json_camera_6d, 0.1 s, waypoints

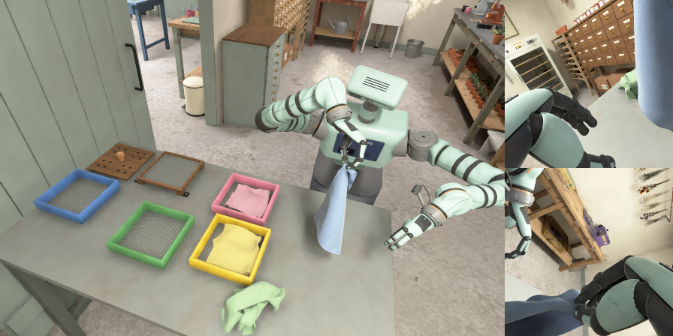R 249 -8 765, -18 96 22, 65 29 -70, 0, tips 13 36 102, 18 46 105, 4 46 103. L 403 210 853, -50 63 59, 61 -23 76, 37, tips 13 -15 105, 18 -63 105, 3 -64 105. Base. Camera 858, 4 -77 -63
{"right": {"position": [0.249, -0.008, 0.765], "rotation": [0.735, -0.021, 0.678, 0.654, 0.286, -0.701], "gripper": 0.000, "thumb": [0.013, 0.036, 0.102], "index": [0.018, 0.046, 0.105], "middle": [0.004, 0.046, 0.103]}, "left": {"position": [0.403, 0.210, 0.853], "rotation": [-0.614, -0.743, 0.268, 0.610, -0.230, 0.759], "gripper": 0.037, "thumb": [0.013, -0.015, 0.105], "index": [0.018, -0.063, 0.105], "middle": [0.003, -0.064, 0.105]}, "base": [0.000, 0.000, 0.000]}

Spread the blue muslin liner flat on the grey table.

{"right": {"position": [0.248, -0.008, 0.765], "rotation": [0.702, -0.036, 0.712, 0.689, 0.286, -0.666], "gripper": 0.000, "thumb": [0.014, 0.043, 0.099], "index": [0.017, 0.038, 0.102], "middle": [0.004, 0.047, 0.103]}, "left": {"position": [0.403, 0.210, 0.852], "rotation": [-0.589, -0.745, 0.314, 0.643, -0.196, 0.740], "gripper": 0.036, "thumb": [0.012, -0.015, 0.104], "index": [0.018, -0.064, 0.105], "middle": [0.003, -0.064, 0.105]}, "base": [-0.001, -0.001, 0.000]}
